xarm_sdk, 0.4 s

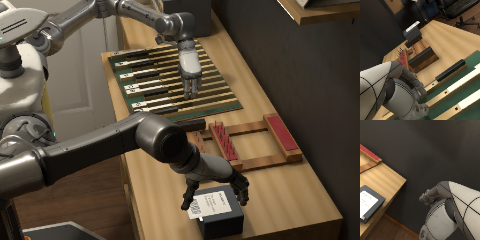R 471 -512 287, 0 0 -100, 100 0 0, 104, tips 9 -10 133, 25 112 135, 7 113 135, -11 113 131. L 586 179 66, 0 0 -100, -8 100 0, 17, tips 16 -34 134, 25 -67 135, 7 -67 135, -11 -43 71. Base. Camera 228 -1284 1152, 17 76 -63, 97 -23 -1
right.set_servo_cartesian([471.1, -512.3, 287.0, -179.9, -0.1, 90.0])
right.set_gripper_position(850)
right.move_thumb(8.8, -10.0, 133.1)
right.move_index(24.9, 112.2, 134.9)
right.move_middle(6.5, 112.7, 135.3)
right.move_ring(-11.4, 113.1, 131.3)
left.set_servo_cartesian([585.5, 179.2, 66.5, -180.0, -0.2, -175.4])
left.set_gripper_position(137)
left.move_thumb(15.8, -33.9, 134.4)
left.move_index(25.4, -66.8, 135.3)
left.move_middle(6.7, -66.9, 135.1)
left.move_ring(-10.7, -43.4, 71.4)
base.move(0.0, 0.0, 0.0)

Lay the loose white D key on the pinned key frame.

right.set_servo_cartesian([471.2, -512.2, 287.0, -179.9, -0.1, 90.0])
left.set_servo_cartesian([586.0, 175.2, 39.0, -180.0, -0.3, -175.4])
left.set_gripper_position(136)
left.move_thumb(15.7, -34.1, 134.4)
left.move_index(25.4, -67.0, 135.4)
left.move_middle(6.7, -67.1, 135.1)
left.move_ring(-10.7, -43.4, 71.5)
base.move(-0.1, -0.2, 0.0)
